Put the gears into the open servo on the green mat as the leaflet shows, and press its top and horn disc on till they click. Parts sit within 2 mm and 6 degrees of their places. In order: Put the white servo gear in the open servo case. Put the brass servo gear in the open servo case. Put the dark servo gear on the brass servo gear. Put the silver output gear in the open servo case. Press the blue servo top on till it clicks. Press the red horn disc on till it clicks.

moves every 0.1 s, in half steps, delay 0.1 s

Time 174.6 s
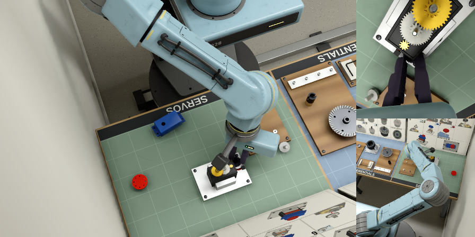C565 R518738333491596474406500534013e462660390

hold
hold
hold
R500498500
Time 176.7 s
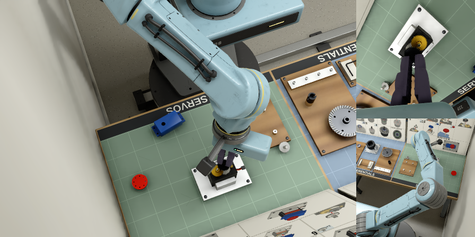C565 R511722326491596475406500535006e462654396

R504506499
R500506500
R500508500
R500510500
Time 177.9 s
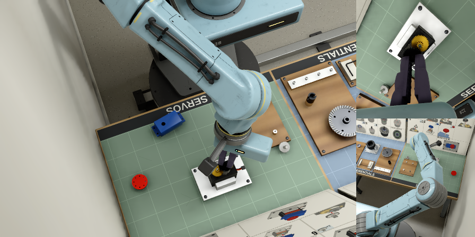C565 R512724326490596474407500536006e462654395

R502502498
R500492498e498502500
R500486498
R502482498
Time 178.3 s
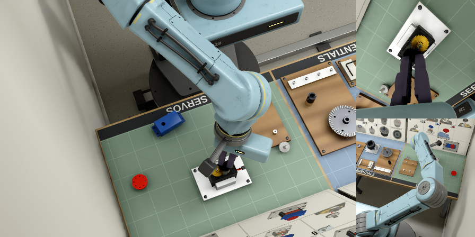C565 R512724326490596475406500535006e462654395

R500490498
R500494500
hold
hold
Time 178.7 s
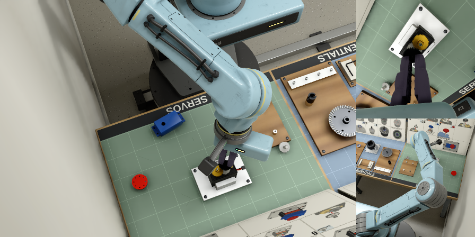C565 R512721326490596474406500535006e462653396

hold
R500500500509500496500
R500500500519500494500
R498502500525500491500
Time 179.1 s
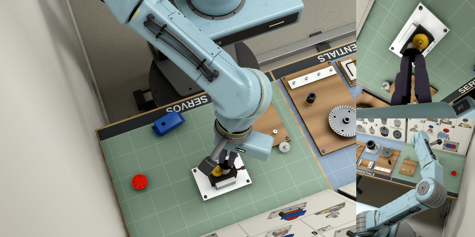C565 R512721326492597479406500535006e463654394

R498502500525500491500
R498504500525500491500
R500504500523500493500
R500502500511500496500
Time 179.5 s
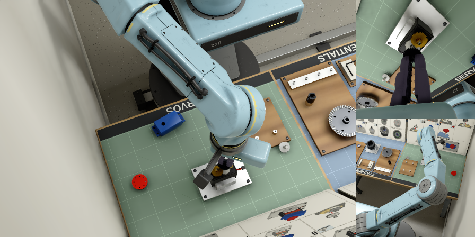C565 R512722326499600497406500535006e464658391

hold
R500500500500500500500
hold
R500502500
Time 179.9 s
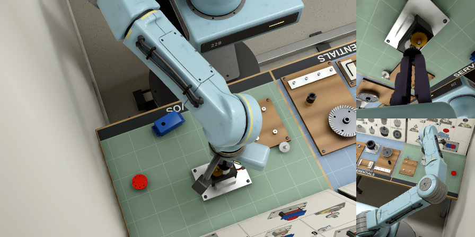C565 R512722326500600500406500535006e464658390

Re495508497
R500504500
R500506500
hold
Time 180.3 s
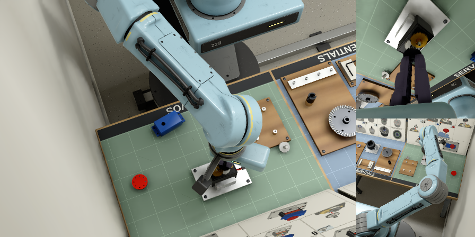C565 R512723326500600500406500535006e464659390

R500504500
R500504500
R500504500
R500504500
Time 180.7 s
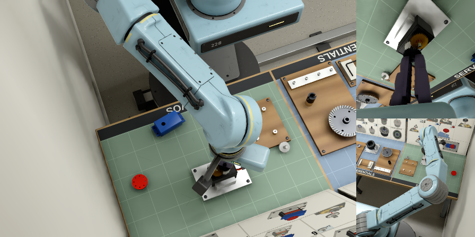C565 R512724326500600500406500535006e463660390

R500504500
hold
hold
hold
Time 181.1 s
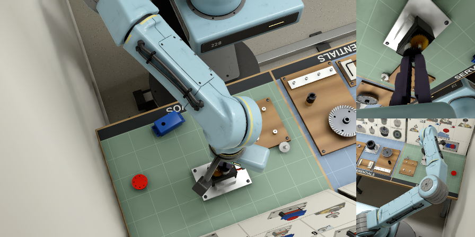C565 R512724326500600500406500535006e463660389

R500502498
R500506498
R500508500
R500508500
R500506500
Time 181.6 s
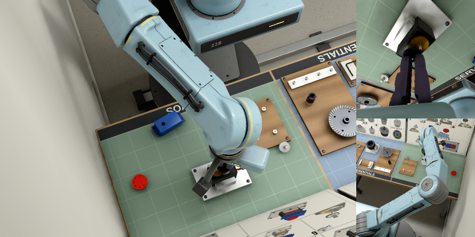C565 R512726326500600500406500535006e463660389

R500504500
R500504500
hold
hold
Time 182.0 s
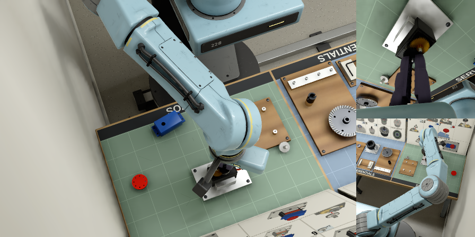C565 R512726326500600500406500535006e463661389

R500500500500500500510
R500500500500500500507
hold
hold
hold
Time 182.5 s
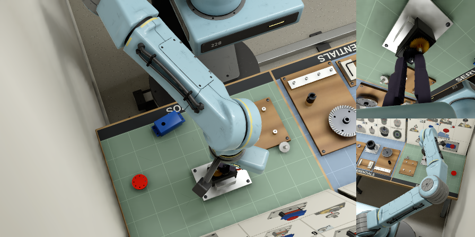C565 R512726326500600500406500535013e463661389

hold
R498496500
R498484500
R503472504
R523472512497496505500
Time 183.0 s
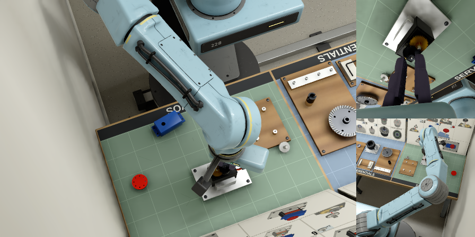C565 R512722326500600499406500535013e464659390

R546476523491490508500e522474506
R568484533484484511500e529470504
R579492539481478516500e539466500
R586504542479476517500e548470494
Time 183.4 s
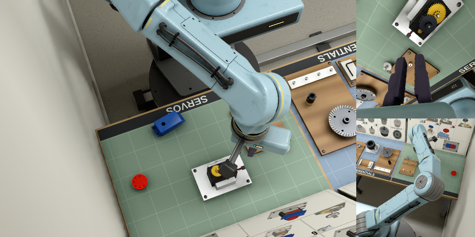C565 R525719333492599489403495525013e470652391

R588512541477476515500e553474491
R583522538476478513500e556482487
R571530530480480512500e553492481
R553534518486484509500e542502477
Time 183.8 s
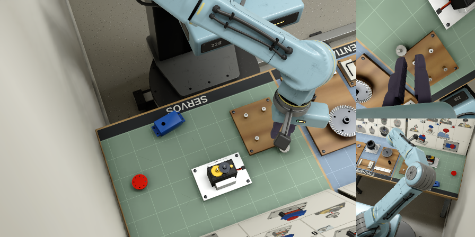C565 R543724341484594471401486510013e482648388

R532534506491492504500
R512528500496496501500
R504520497
R497512496
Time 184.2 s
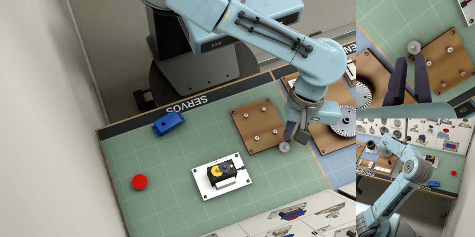C565 R547730341483593466401485506013e486650384

R499506496
R500502498
hold
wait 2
R495514495
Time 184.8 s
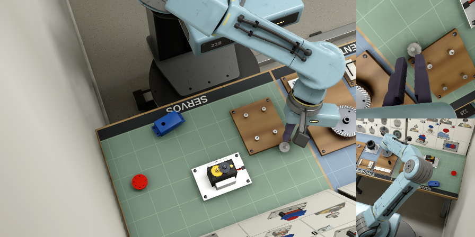C565 R547731341484593466401485506013e486651384

R492526491
R492530489
R496524493e497520486
R499516494
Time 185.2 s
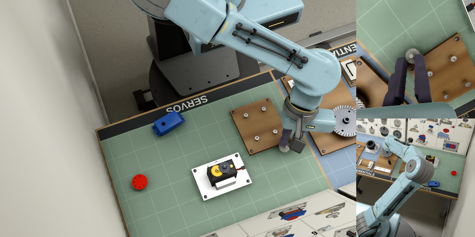C565 R546736339484593466401485506013e486654381

R501510496
R502506498
hold
hold
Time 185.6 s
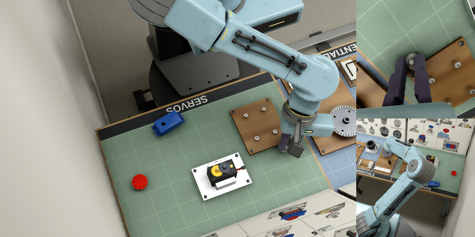C565 R546738338484593467401485506013e486655380

R500500500500500500487
hold
hold
hold
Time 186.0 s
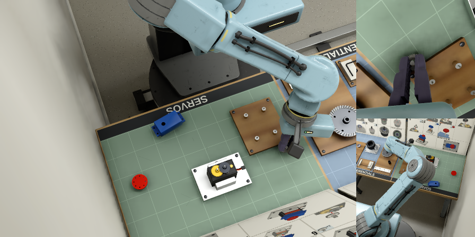C565 R546738338484593467401485506007e486656380

R500496500
R500482500
R495466497498500500500
R479446488489502498500e478472531
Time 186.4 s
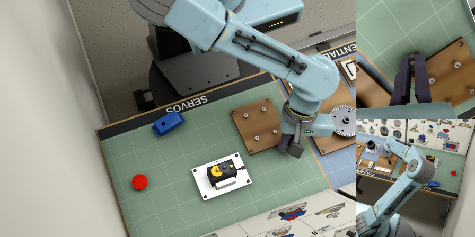C565 R546736338484593466401485506007e486653382

R457434480482506493500
R435438472478506492500
R422450467476506493500e436478556
R411460463474506493500e429492553
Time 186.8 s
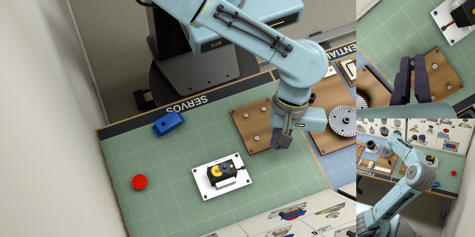C565 R532722332486587453401491512007e474647393

R407470462474508493500e431500551
R413482465476506493500e437508543
R420492467478504494500e444514536
R436502476485504497500e458516523
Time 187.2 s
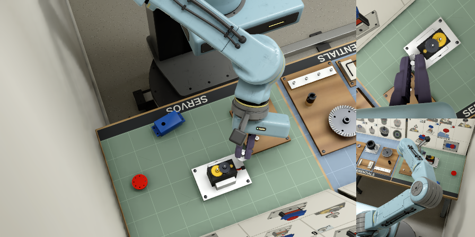C565 R515717325488579440402498517007e460648403

R458510484
R480514490
R491514496498500500500
R498512498
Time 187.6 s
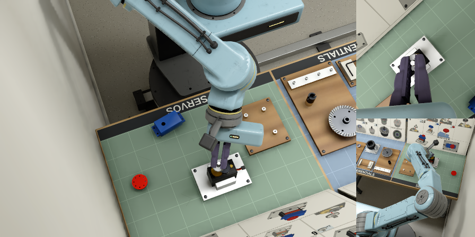C565 R507719322488576436402500519007e456651404

hold
R500504502
hold
R500500500
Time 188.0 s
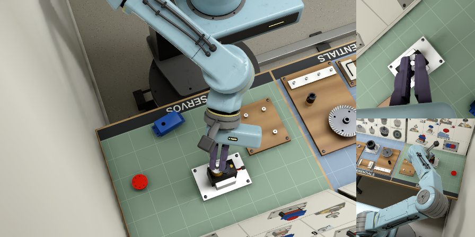C565 R507721322488575436402500519007e456651404

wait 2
R502502500
R502506500500500498500
R502508500
R500506500
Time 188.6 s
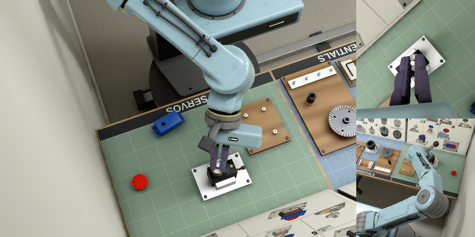C565 R507721322488576436402500519007e456652403

R500506500
R498506500
R500506500
R500504500
